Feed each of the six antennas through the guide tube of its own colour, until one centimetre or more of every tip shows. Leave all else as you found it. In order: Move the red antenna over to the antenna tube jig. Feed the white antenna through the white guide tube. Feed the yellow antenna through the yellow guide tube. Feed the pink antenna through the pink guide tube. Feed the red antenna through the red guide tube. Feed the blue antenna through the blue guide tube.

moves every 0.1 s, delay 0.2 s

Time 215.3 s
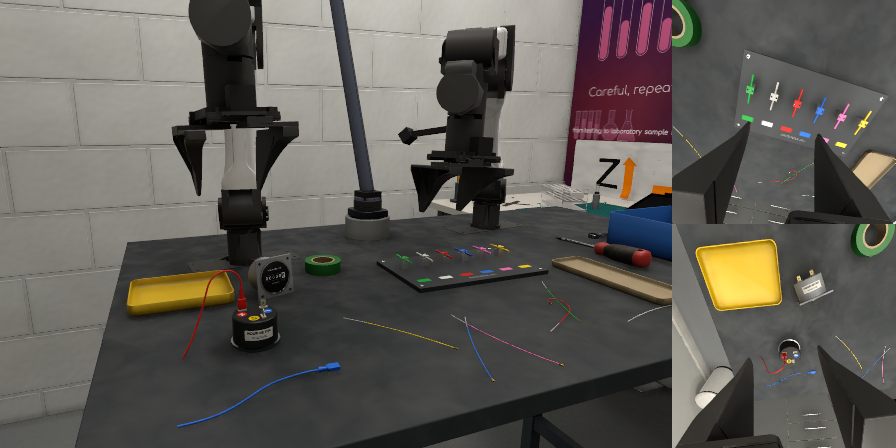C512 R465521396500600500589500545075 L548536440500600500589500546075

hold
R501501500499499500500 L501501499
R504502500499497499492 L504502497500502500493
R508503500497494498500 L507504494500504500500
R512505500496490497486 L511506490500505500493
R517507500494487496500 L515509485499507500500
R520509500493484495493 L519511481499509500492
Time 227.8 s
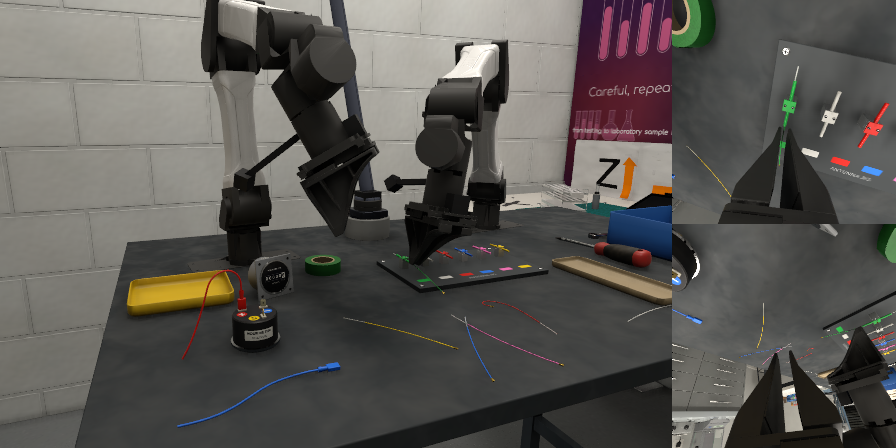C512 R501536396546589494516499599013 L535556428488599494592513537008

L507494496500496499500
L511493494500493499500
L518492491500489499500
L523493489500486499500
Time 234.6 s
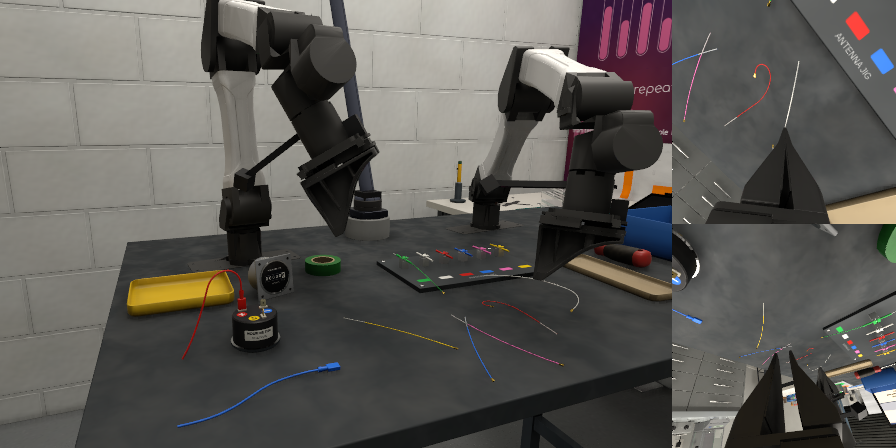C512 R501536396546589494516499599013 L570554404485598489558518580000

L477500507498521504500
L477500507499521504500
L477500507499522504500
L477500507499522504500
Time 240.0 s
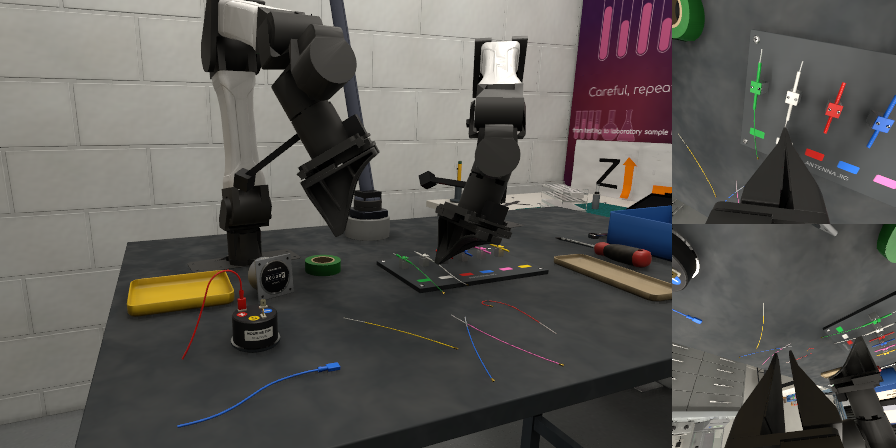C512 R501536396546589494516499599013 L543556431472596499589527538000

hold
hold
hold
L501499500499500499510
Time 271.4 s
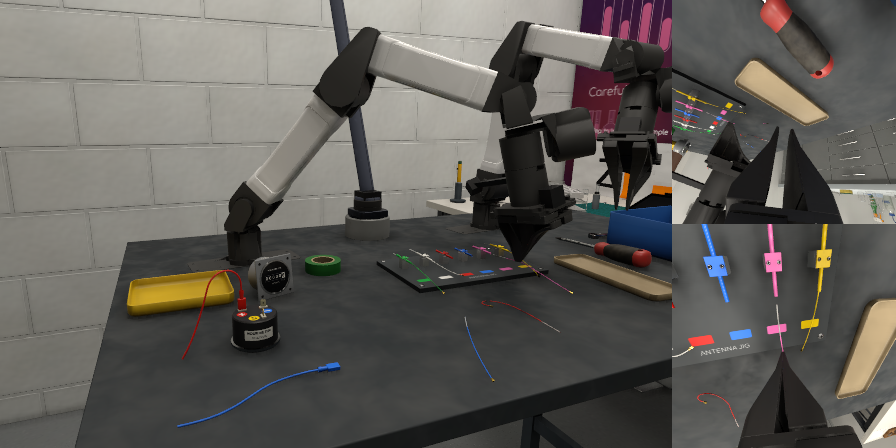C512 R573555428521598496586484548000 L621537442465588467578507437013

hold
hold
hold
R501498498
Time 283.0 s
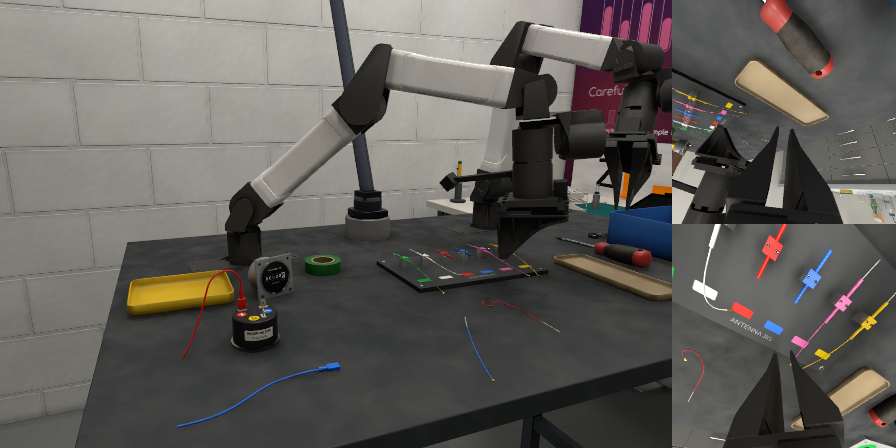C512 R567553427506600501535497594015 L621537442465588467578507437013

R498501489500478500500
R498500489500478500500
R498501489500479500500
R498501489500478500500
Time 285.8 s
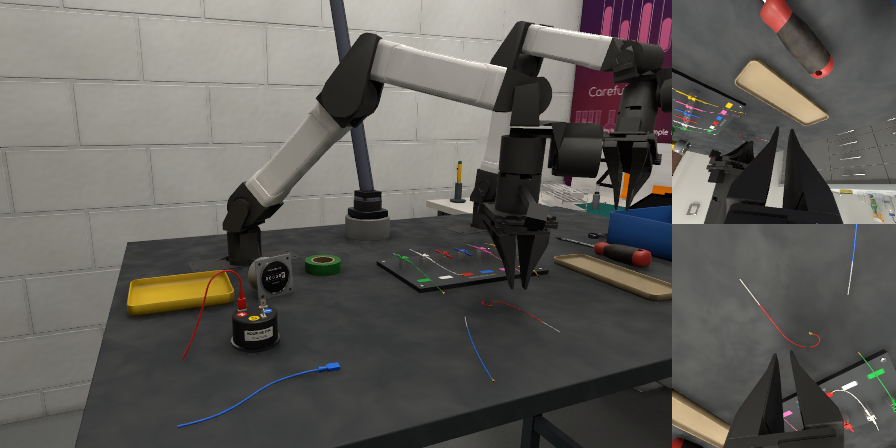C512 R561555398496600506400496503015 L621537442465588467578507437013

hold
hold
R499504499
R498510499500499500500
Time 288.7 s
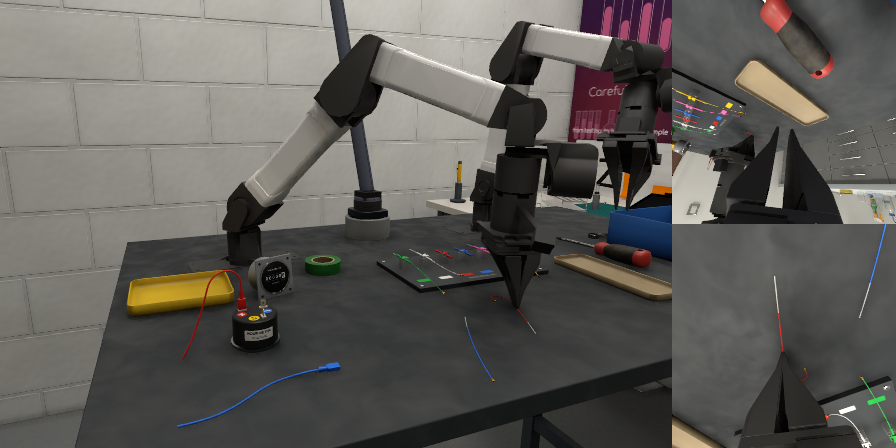C512 R560562396496600505400496497000 L621537442465588467578507437013

hold
R500502500500501500500
R500498500500503500500
R501494500500508500500
R502489500499512500500
R503487500498517500500
R503488501498519500500
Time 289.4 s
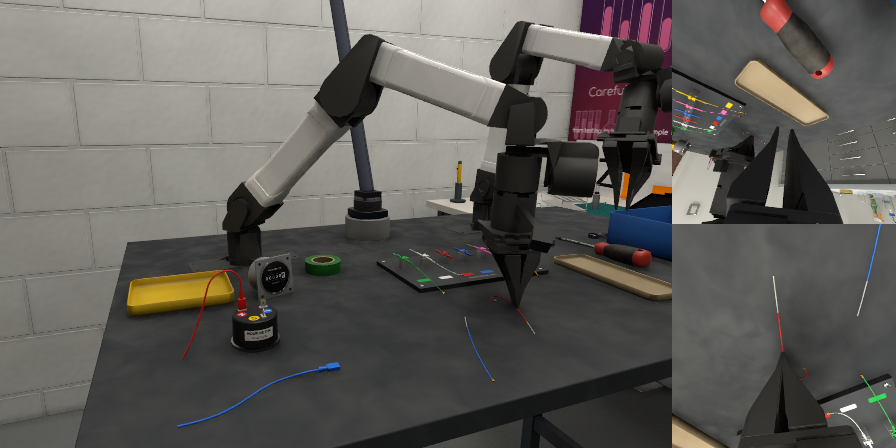C512 R561560396496600505400496503000 L621537442465588467578507437013

R503489502499520500500
R503490502499520500500
R503492502499521500500
R502494502499521500500
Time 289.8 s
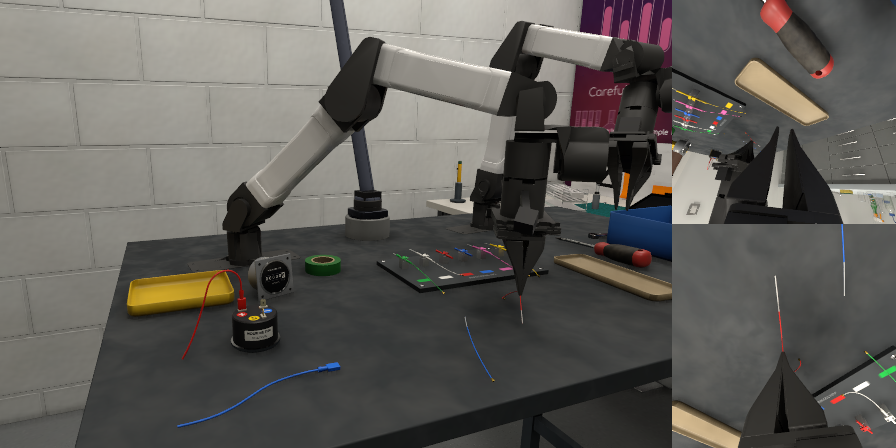C512 R562555397497600504404496527000 L621537442465588467578507437013

R502496501499521499500
R501498500500521498500
R502499500500521497500
R502500501500521498500
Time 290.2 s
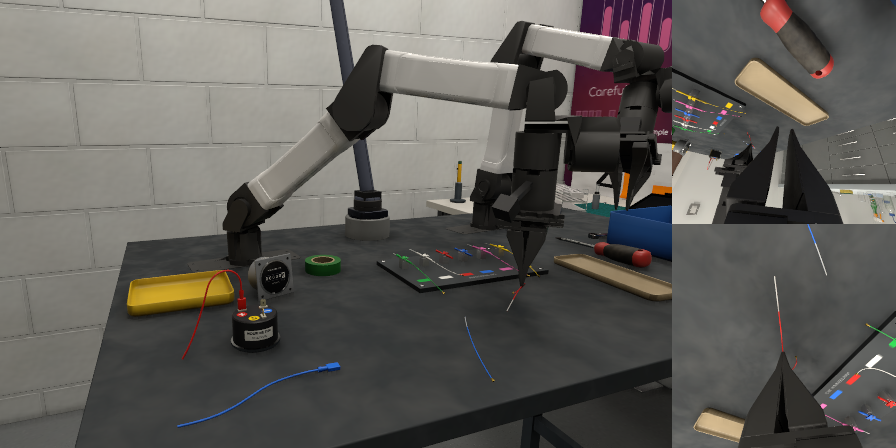C512 R562553397499600504415497552000 L621537442465588467578507437013

R502500501500521498500
R502500501500521498500
R502500501500521498500
R502501501500521498500
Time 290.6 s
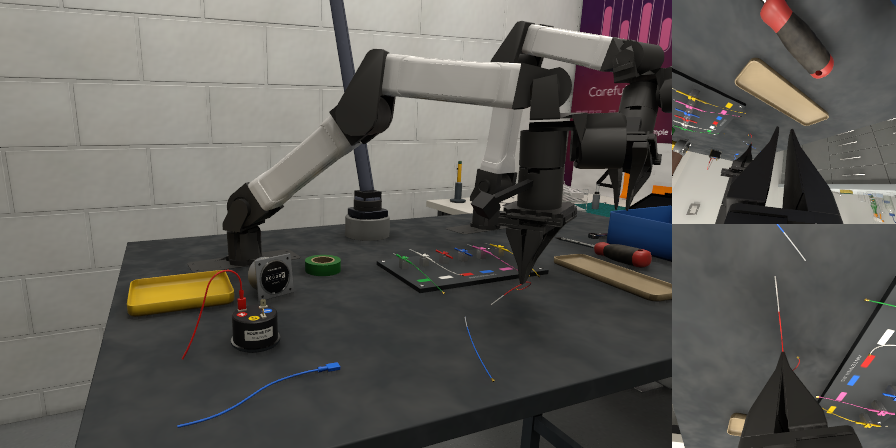C512 R563553397502600504432499573000 L621537442465588467578507437013

R502500500499521498500
R502501501499521498500
R503500500499521497500
R502500500499521498500
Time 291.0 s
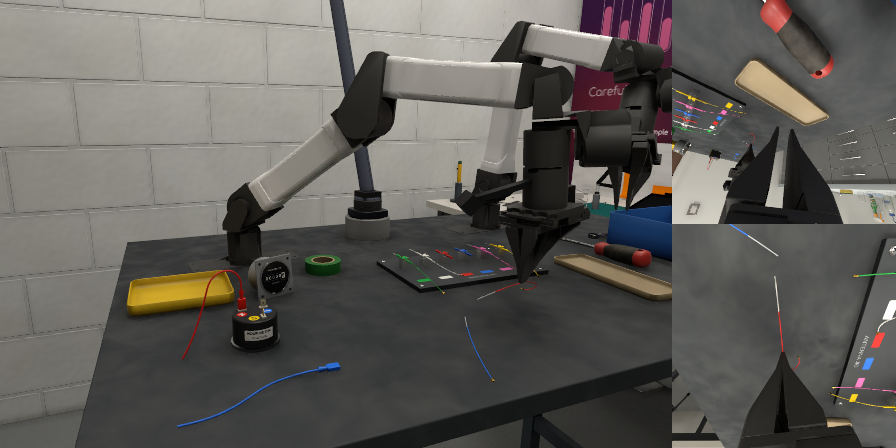C512 R563553398505600502454500589000 L621537442465588467578507437013

R502500500499521498500
R502500500499521498500
R501501500500521499500
R501500500500521499500
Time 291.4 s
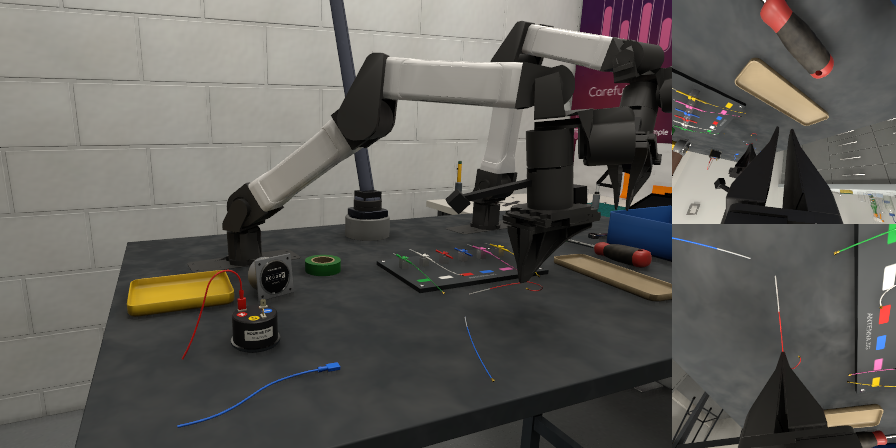C512 R564553398508600499480502598000 L621537442465588467578507437013

R502499500499521498500
R502499499498521498500
R501501500499521499500
R499501501500521500500
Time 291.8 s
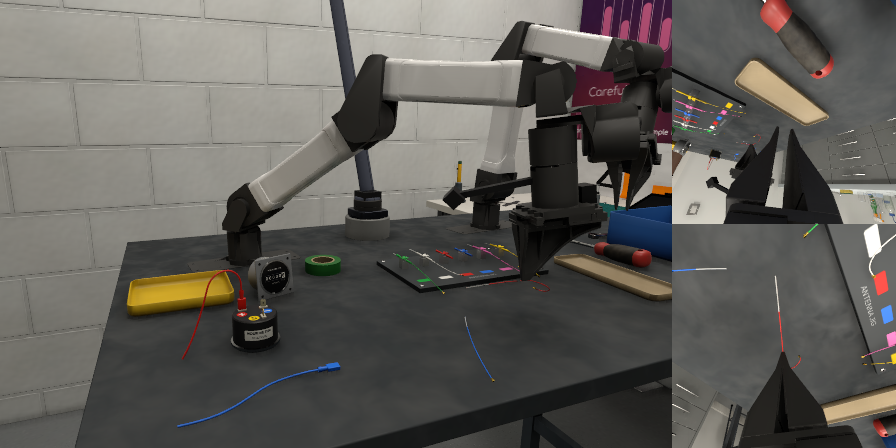C512 R564552398509600497507503600000 L621537442465588467578507437013

R500499503500520500500
R499500505501520501500
R498500506501520500500
R498500509502520500500
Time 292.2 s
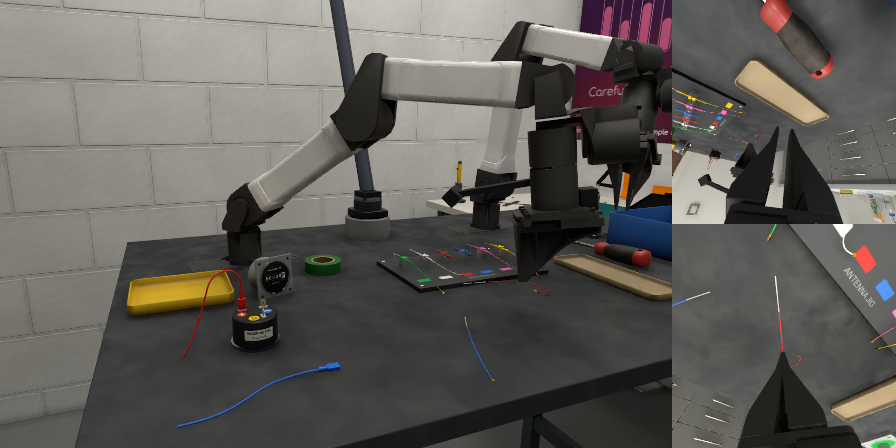C512 R564553399507600495533503594000 L621537442465588467578507437013

R496501510504520501500
R495501510506520502500
R494502511508520502500
R494502512509521503500
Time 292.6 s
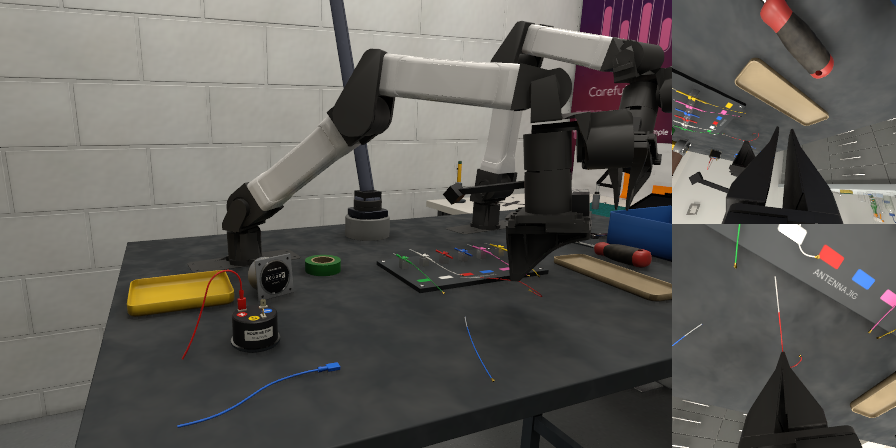C512 R563552402507600496556500583000 L621537442465588467578507437013

R494502513508521504500
R495500512507521504500
R496499510506519503500
R496499510505518503500
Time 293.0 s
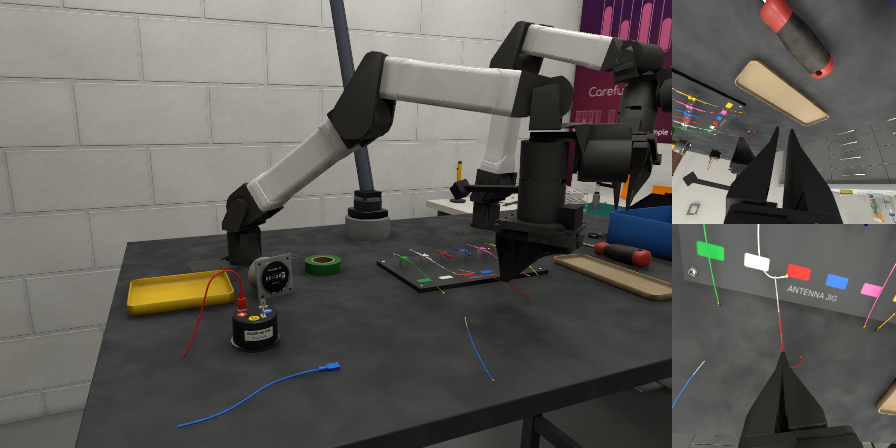C512 R562553406504600504576494565000 L621537442465588467578507437013

R496499509504514503500
R497500507503510503500
hold
hold
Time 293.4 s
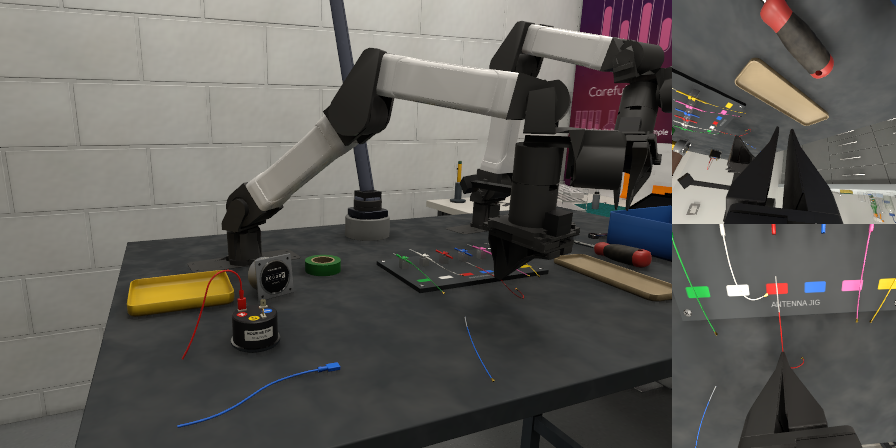C512 R561553409502600510588494547000 L621537442465588467578507437013

R501497500500501499500
hold
R501498500
hold
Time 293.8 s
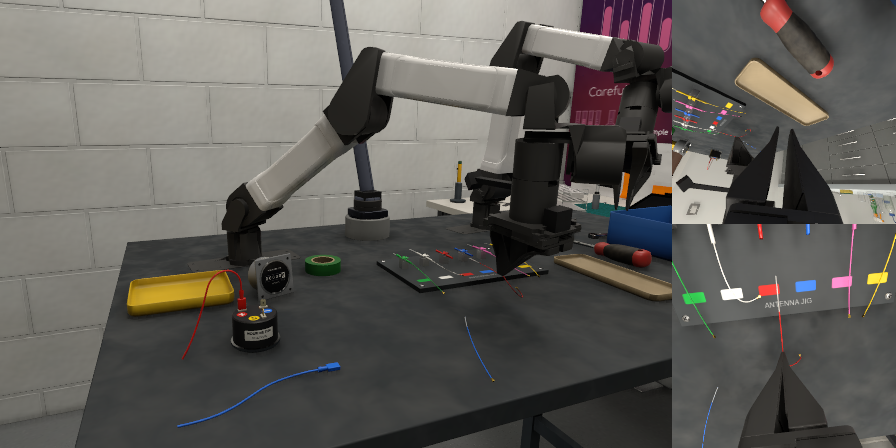C512 R560553410501599511590495544000 L621537442465588467578507437013

hold
hold
hold
R500499501
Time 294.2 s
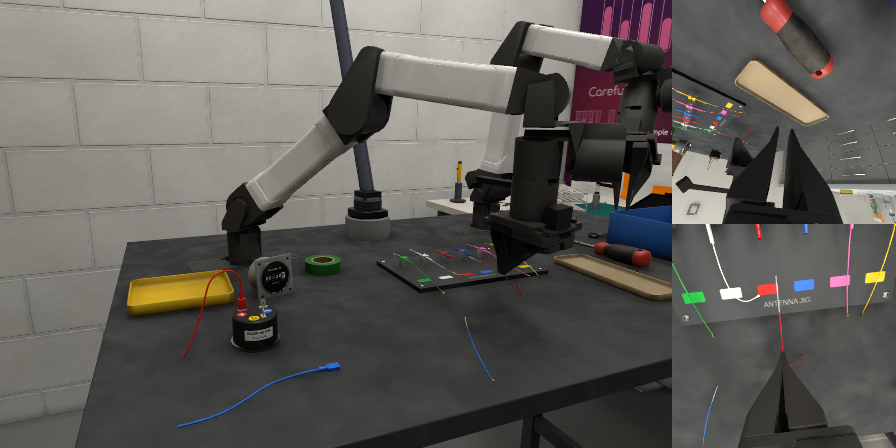C512 R560553410501599511590495544000 L621537442465588467578507437013

R498499503499500498500
R496500505498500497500
R493501507497501497500
R491502509497501497500
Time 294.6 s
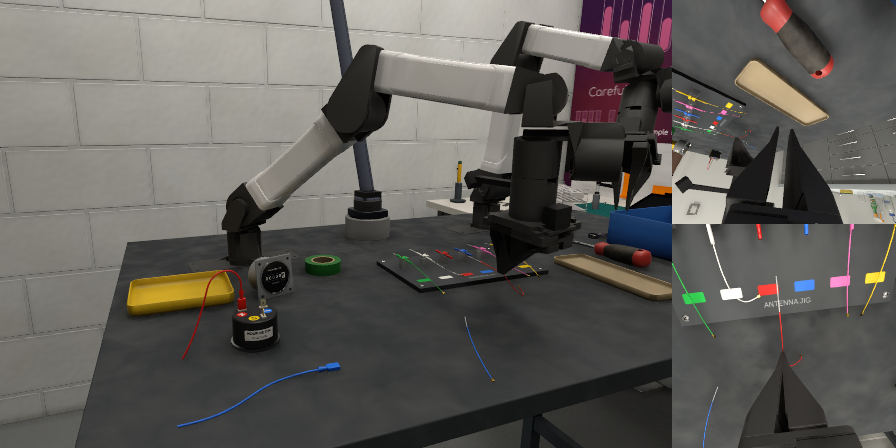C512 R560553411503600509589493545000 L621537442465588467578507437013

R490502510497500497500
R492501508498500497500
R494500505498500498500
hold
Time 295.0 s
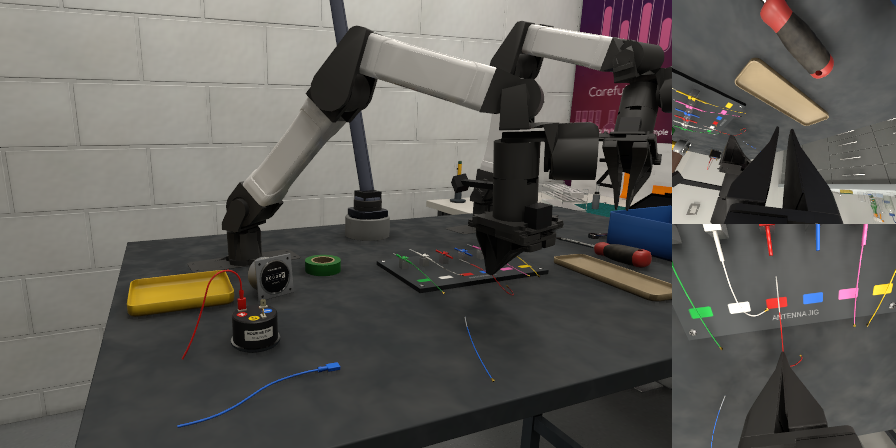C512 R557554414507600506589491544000 L621537442465588467578507437013

hold
hold
hold
hold
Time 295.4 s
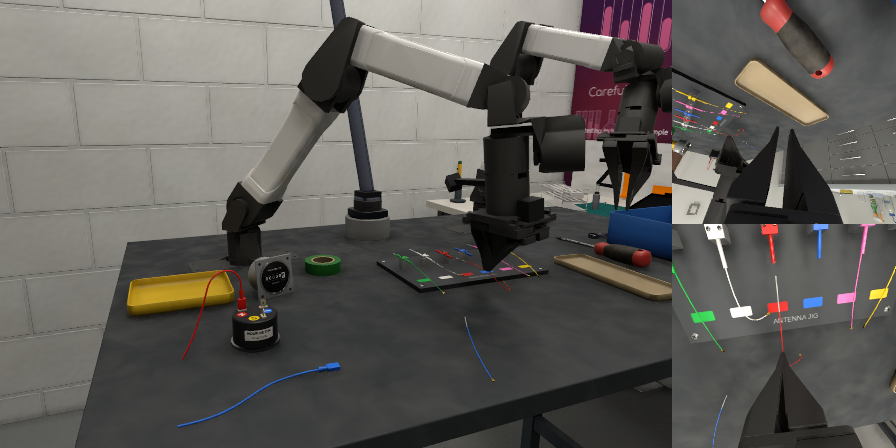C512 R556554415506600503588493547000 L621537442465588467578507437013

hold
hold
hold
hold
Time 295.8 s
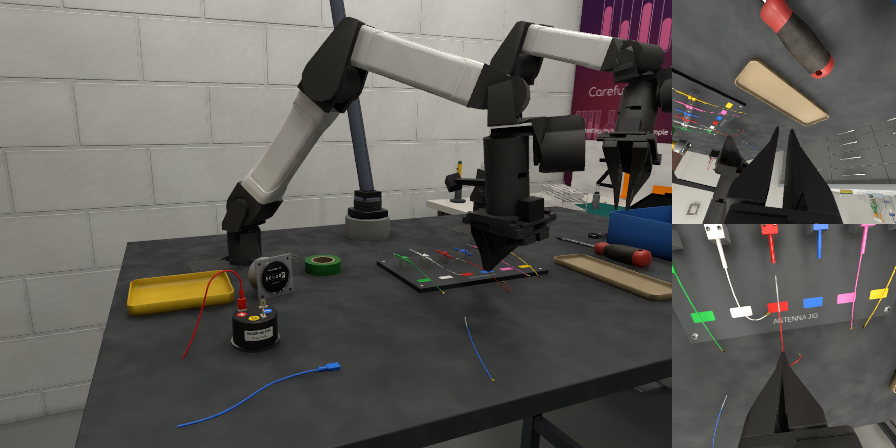C512 R556554415509600505589490545000 L621537442465588467578507437013

R499501502
R498501504
R498502504
R499501503
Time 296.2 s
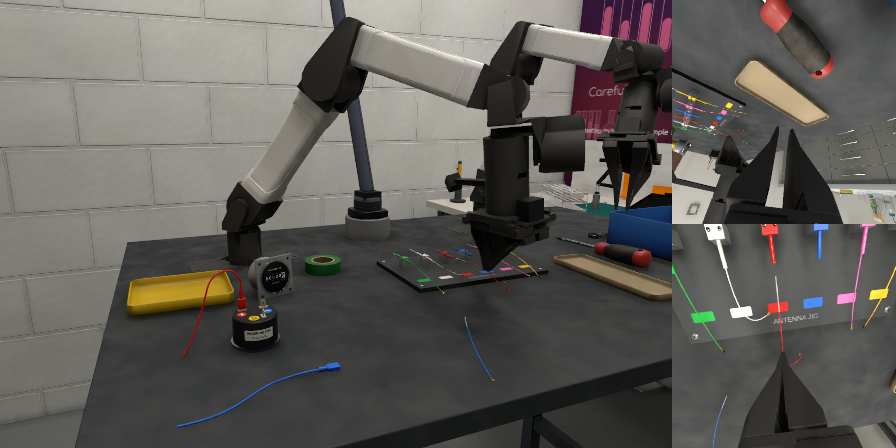C512 R556554415509600505589490545000 L621537442465588467578507437013

hold
R500500500
hold
hold
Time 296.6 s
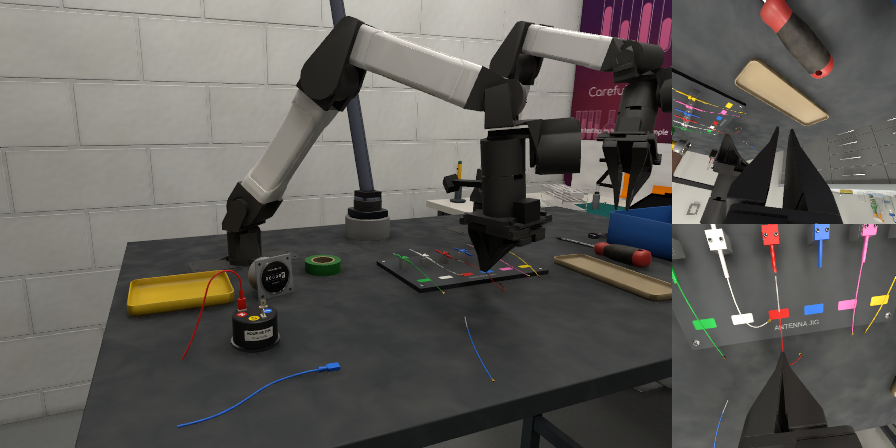C512 R555555416508600505589490544000 L621537442465588467578507437013

hold
hold
R499499503
R498499505
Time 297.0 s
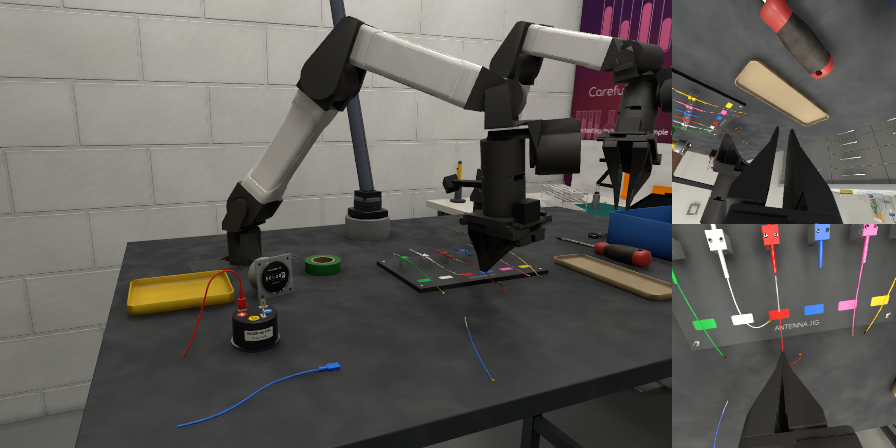C512 R555555416508600505589490545000 L621537442465588467578507437013

hold
R499500502
hold
hold
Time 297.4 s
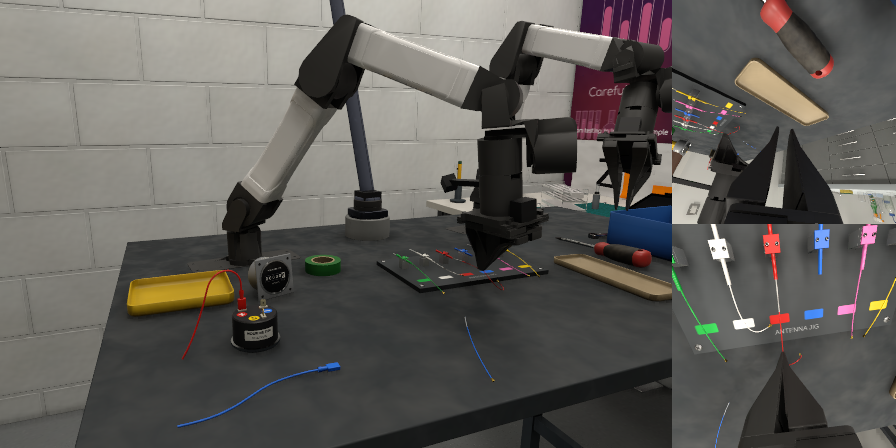C512 R555555418509600505589490545000 L621537442465588467578507437013

hold
hold
hold
R500500502
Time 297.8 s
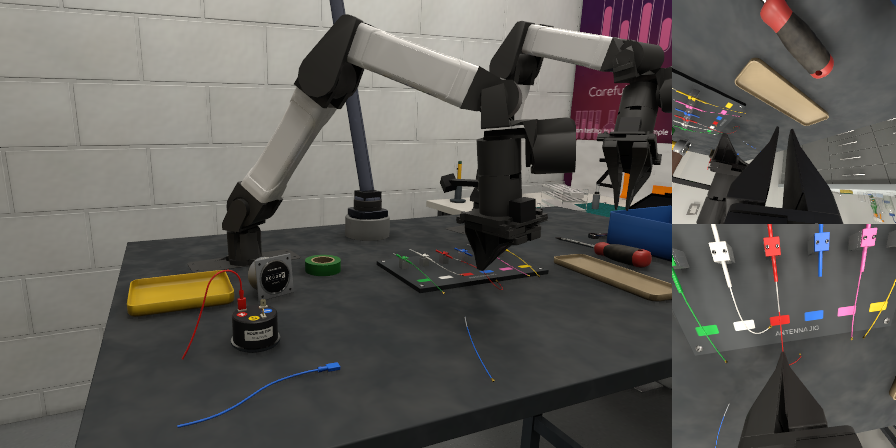C512 R555555418508600505589490545000 L621537442465588467578507437013

R500500506
R499501511
R498501514
R496501516
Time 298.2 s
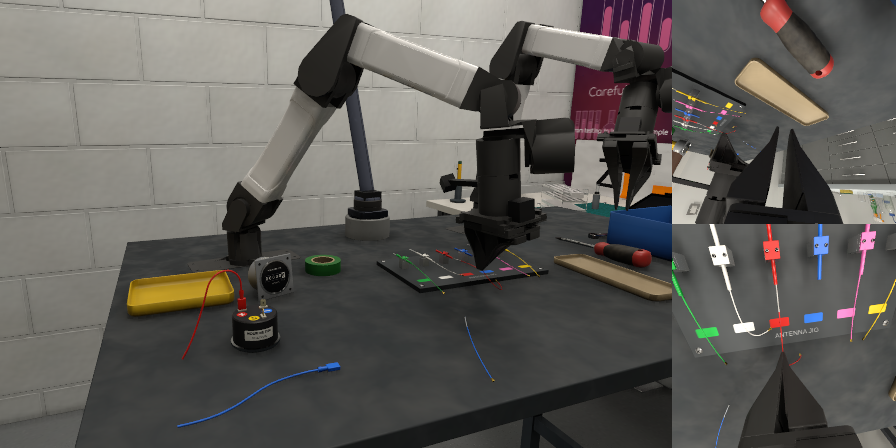C512 R555555420508600505589490545000 L621537442465588467578507437013

R495501516
R493501516
R493501516
R492501515
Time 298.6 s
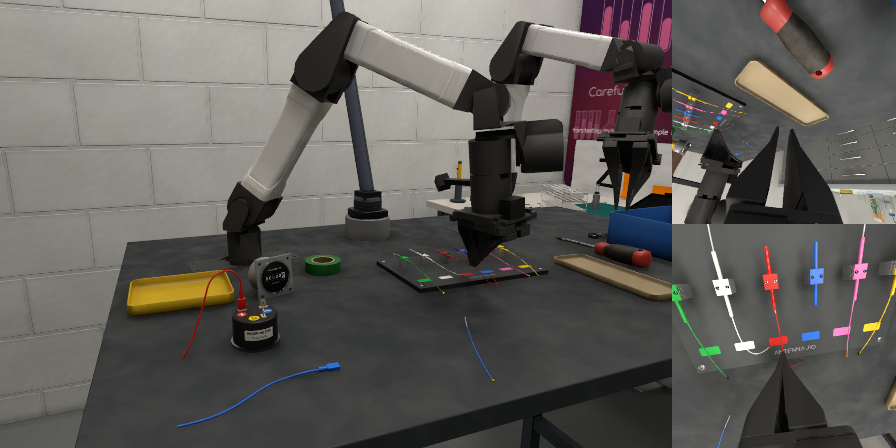C512 R553556425509600504589490544000 L621537442465588467578507437013

R493501514
R494500512
R496500509
R497500505
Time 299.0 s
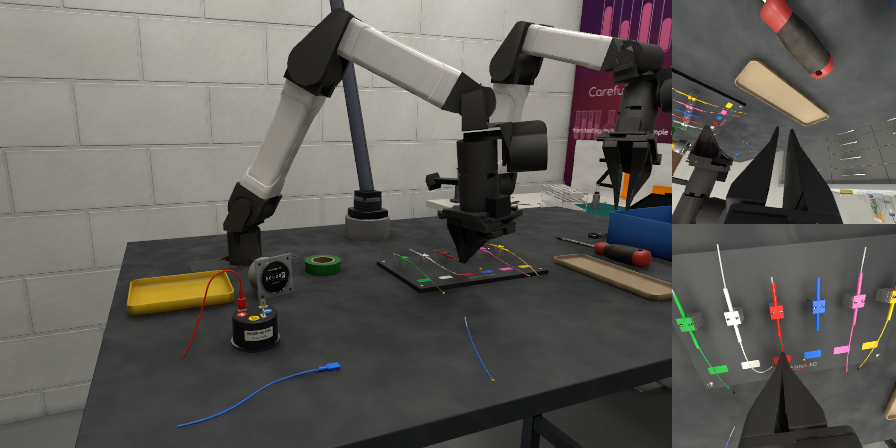C512 R550556431509600504589490545000 L621537442465588467578507437013

hold
hold
hold
hold
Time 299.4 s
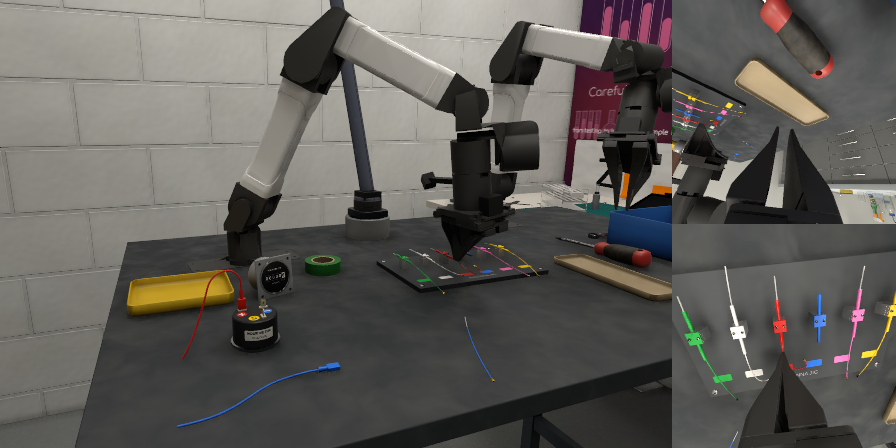C512 R549556433508600505589490545000 L621537442465588467578507437013

hold
R501499500500500500510
hold
hold
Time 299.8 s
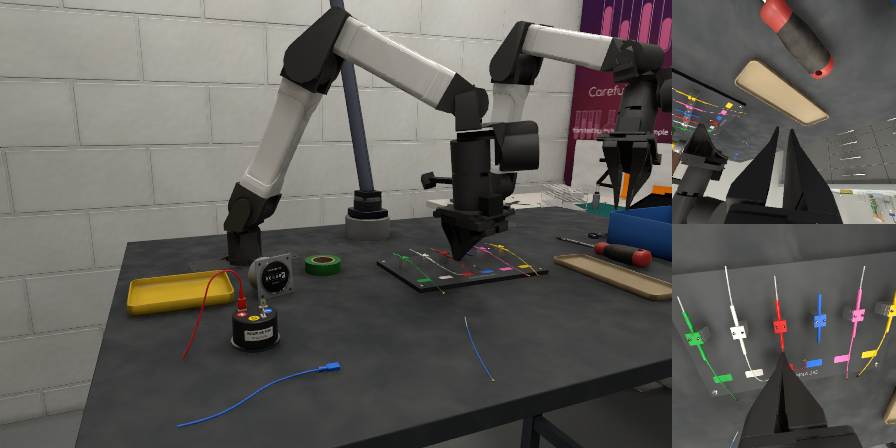C512 R549556433508600505589490545000 L621537442465588467578507437013

hold
hold
hold
hold
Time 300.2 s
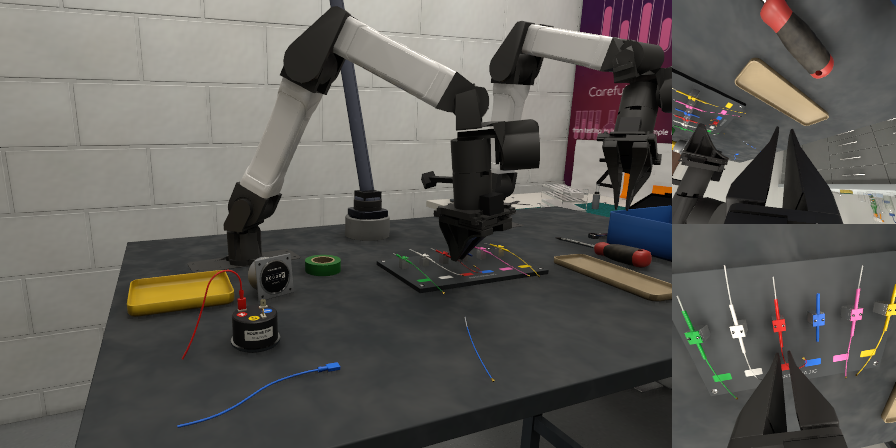C512 R549556433509600505589490545010 L621537442465588467578507437013

hold
hold
hold
R500498498500500500504
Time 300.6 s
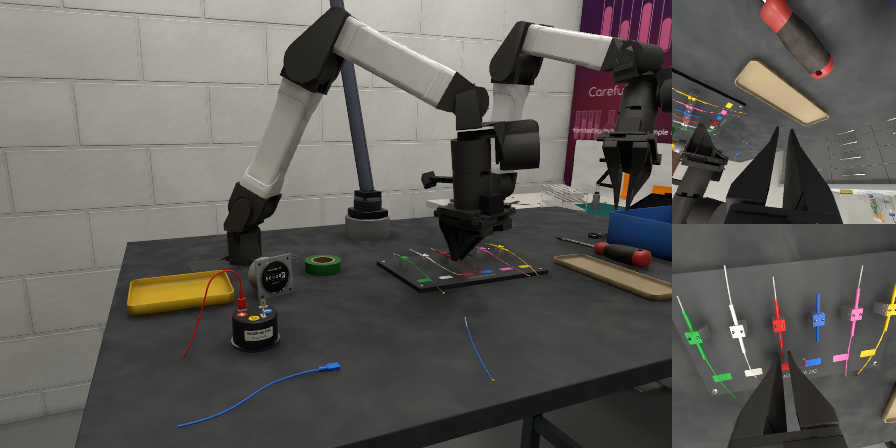C512 R549556433509600505589490545010 L621537442465588467578507437013

R500496496499501500500
R499495490499502500500
R497494482499504501500
R496494471499506501500
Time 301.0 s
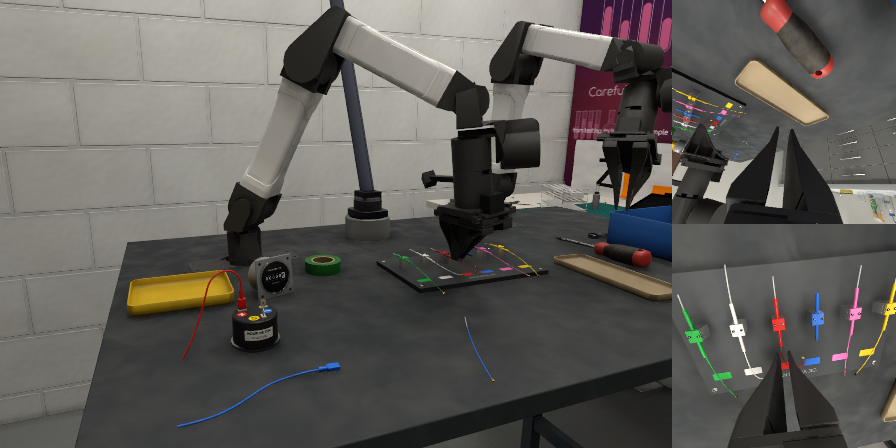C512 R549555432508600504589491544010 L621537442465588467578507437013

R494495462499509502500
R492498455498511502500
R491500449498512503500
R490502445498513503500
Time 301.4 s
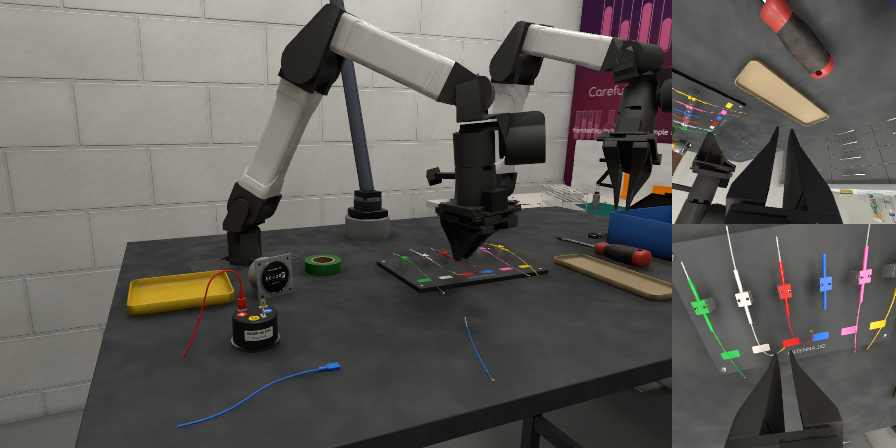C512 R548553421507600502593492535014 L621537442465588467578507437013

R489502444498514503500
R488503444498514503500
R489503444499513503500
R489503445499513503500
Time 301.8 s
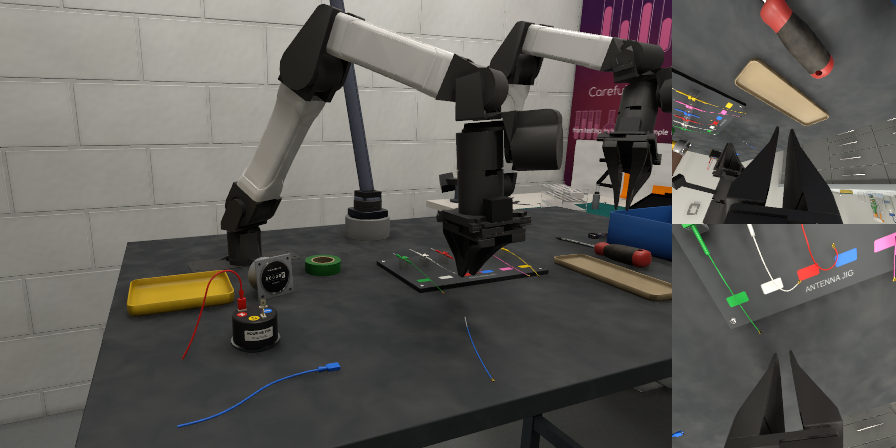C512 R544553400504600498598497519014 L621537442465588467578507437013

R489503447499513503500
R491503455499511503500
R493502463499509503500
R495502473499507502500
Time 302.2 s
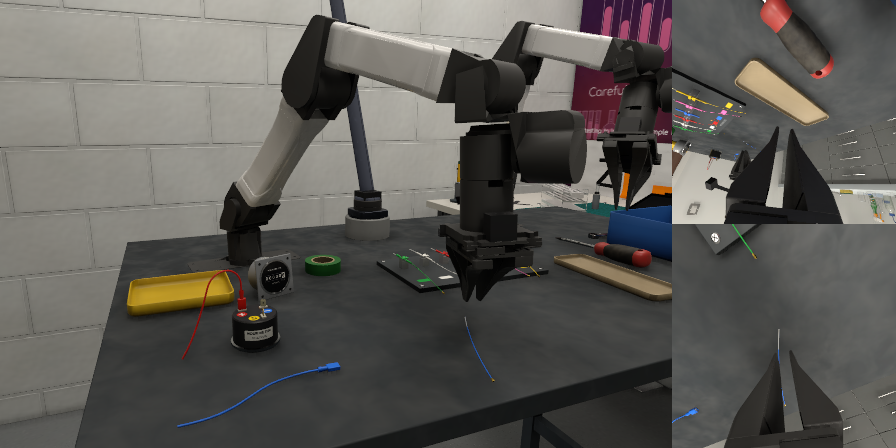C512 R540554380500600497600500502014 L621537442465588467578507437013

R497501481499505501500
R499501489
hold
hold
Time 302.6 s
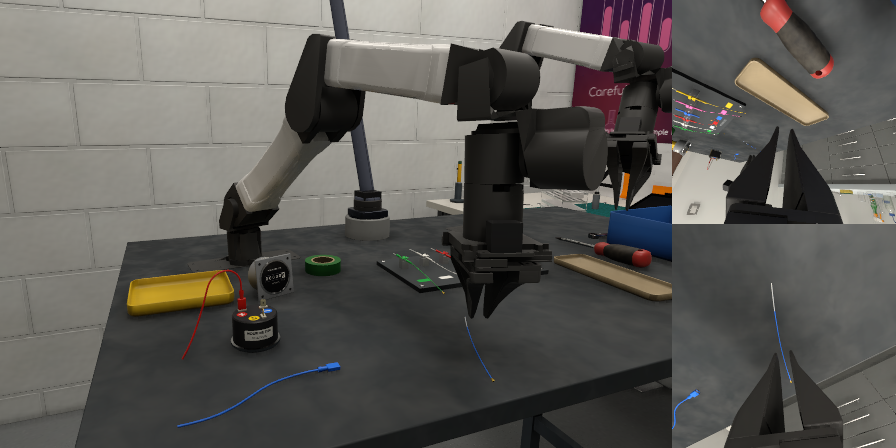C512 R539555371497600496600503494014 L621537442465588467578507437013

R498507501500501500500
R496514503
R496517504500502500500
R497518504
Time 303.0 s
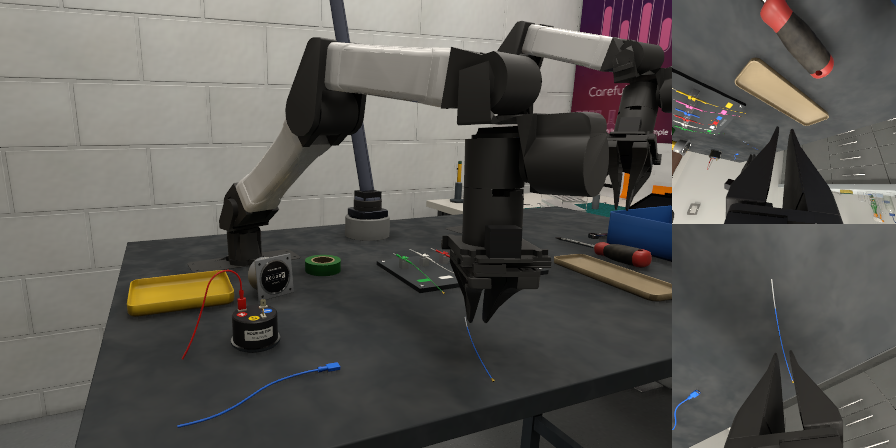C512 R538556370497600496600502493014 L621537442465588467578507437013

R498515503
R499510500
R500508499
R502505498499500500486
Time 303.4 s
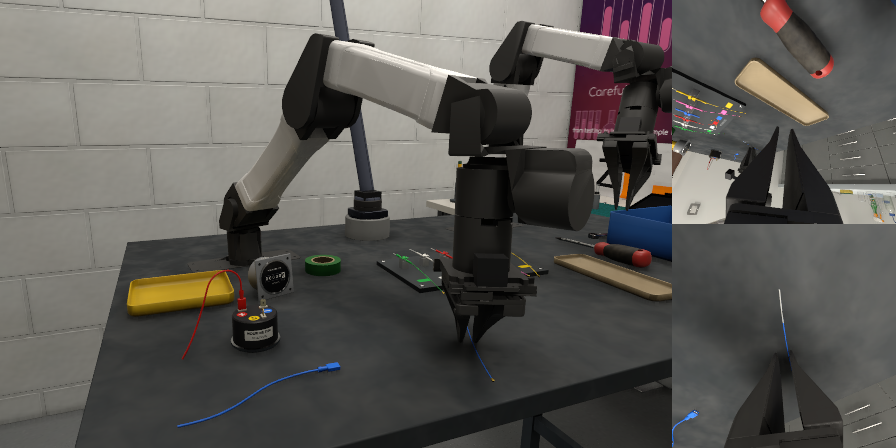C512 R537561372497600496600503492014 L621537442465588467578507437013

hold
hold
hold
hold
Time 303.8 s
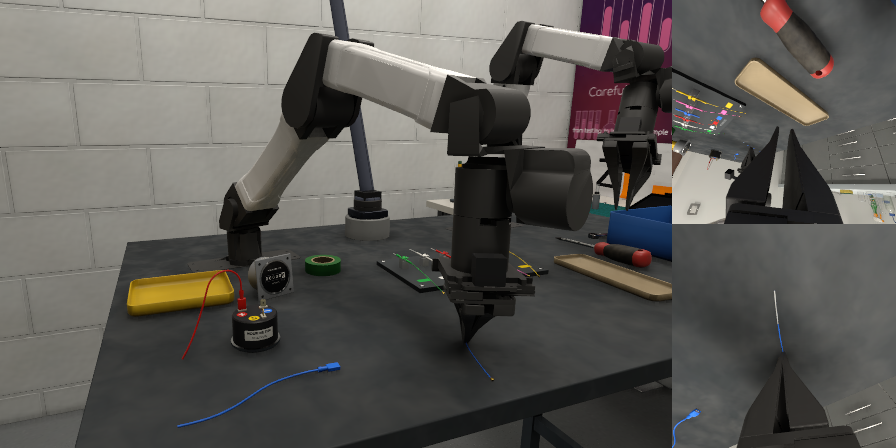C512 R537562373496600497600504492000 L621537442465588467578507437013

R503505496499501499500
hold
hold
R504504497499501499514
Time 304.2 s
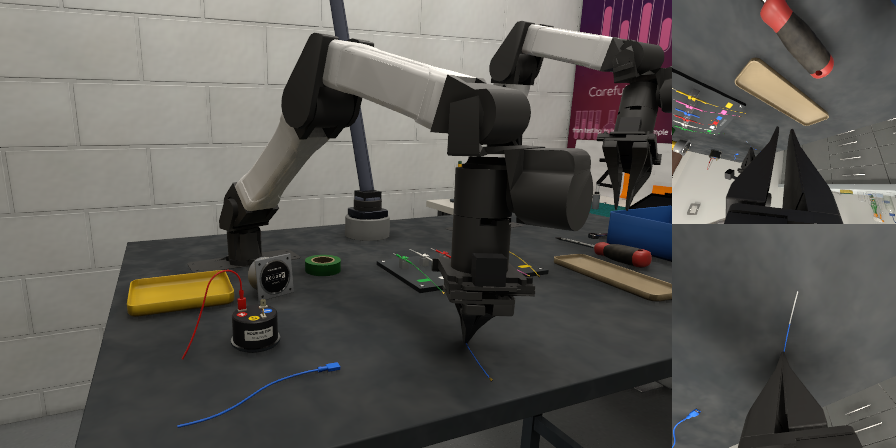C512 R536562372496600497600504492000 L621537442465588467578507437013

hold
hold
hold
R502502496499501499500
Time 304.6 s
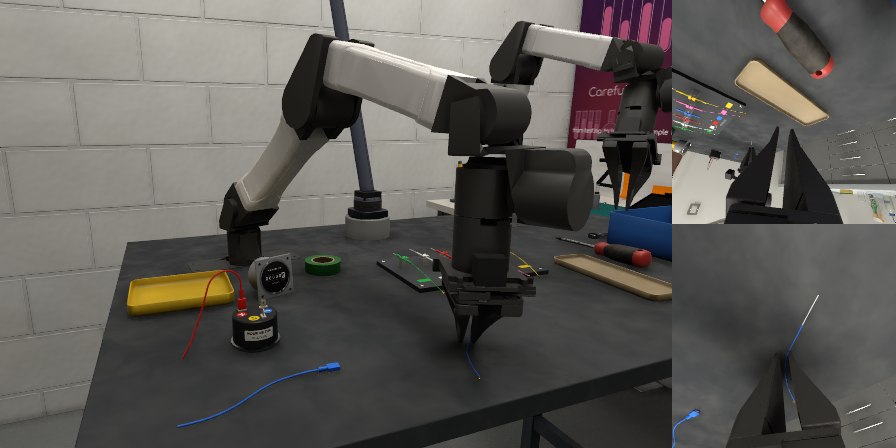C512 R537562372496600497600504492014 L621537442465588467578507437013

R501498495499502499500
R500495495499503499500
R498492496499504500500
R497492497500504500500
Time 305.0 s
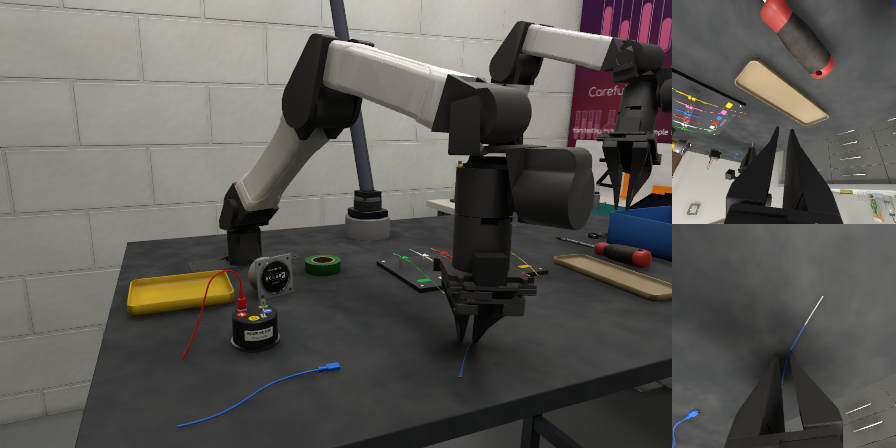C512 R537561371497600496599503490014 L621537442465588467578507437013

hold
hold
hold
hold
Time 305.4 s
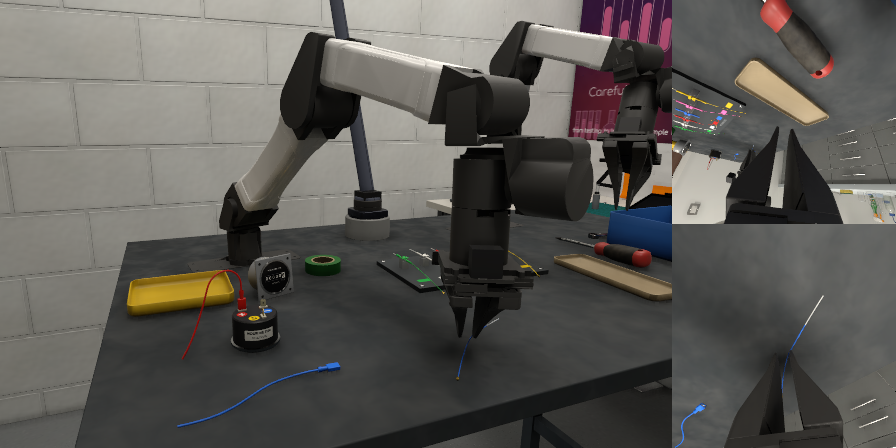C512 R536559371496600497599503487014 L621537442465588467578507437013

hold
hold
hold
R501498499500500500486
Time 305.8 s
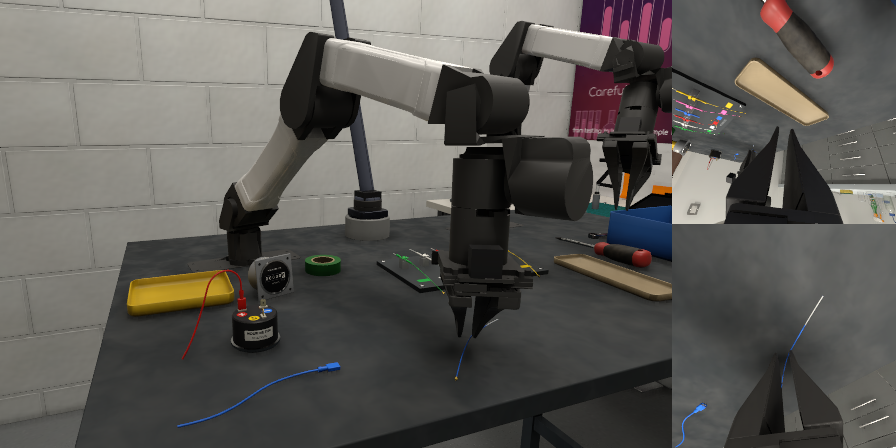C512 R536559371496600496599503487014 L621537442465588467578507437013

hold
hold
hold
hold
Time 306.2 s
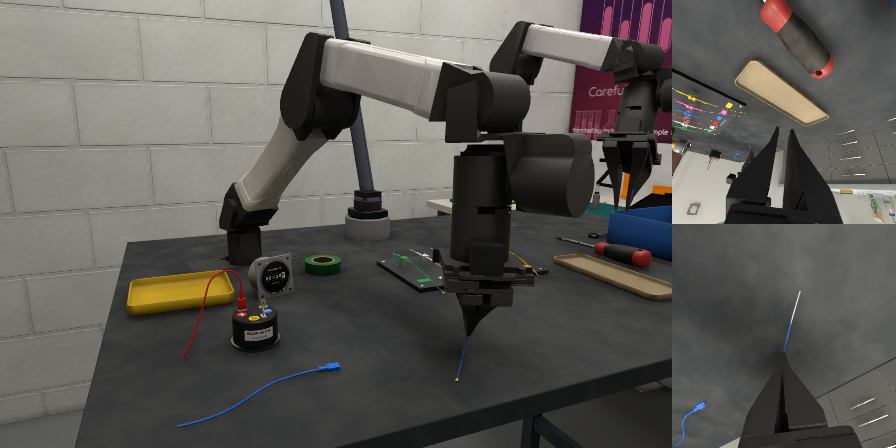C512 R536558370496600496599503487000 L621537442465588467578507437013

hold
R500501501500500500500
R500501501500500500514
R499500500
